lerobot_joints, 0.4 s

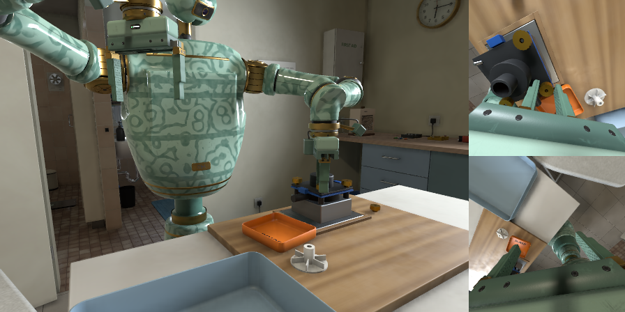R joints 117 45 -92 112 -112 119 -113, 414 -190 337, 0 0 -100, -64 -77 0, 110. L joints 80 46 -86 108 110 -104 151, 443 201 120, 1 0 -100, 83 -56 1, 30. Torso joints 376. Base. Camera 946 -285 309, -88 44 -17, 45 89 -2
{"right_j1.pos": 116.7, "right_j2.pos": 45.1, "right_j3.pos": -91.9, "right_j4.pos": 111.7, "right_j5.pos": -111.8, "right_j6.pos": 119.4, "right_j7.pos": -113.3, "right_grip.pos": 100, "left_j1.pos": 79.7, "left_j2.pos": 45.6, "left_j3.pos": -86.4, "left_j4.pos": 108.2, "left_j5.pos": 109.6, "left_j6.pos": -103.9, "left_j7.pos": 151.2, "left_grip.pos": 27, "t1.pos": 375.7, "forward.pos": 0.0, "left.pos": 0.0, "turn_left.pos": 0.0}

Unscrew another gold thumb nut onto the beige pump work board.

{"right_j1.pos": 116.7, "right_j2.pos": 45.1, "right_j3.pos": -91.9, "right_j4.pos": 111.7, "right_j5.pos": -111.8, "right_j6.pos": 119.4, "right_j7.pos": -113.3, "right_grip.pos": 100, "left_j1.pos": 76.0, "left_j2.pos": 45.3, "left_j3.pos": -81.6, "left_j4.pos": 108.1, "left_j5.pos": 110.0, "left_j6.pos": -107.5, "left_j7.pos": 101.1, "left_grip.pos": 27, "t1.pos": 375.6, "forward.pos": 0.2, "left.pos": 0.1, "turn_left.pos": 0.0}
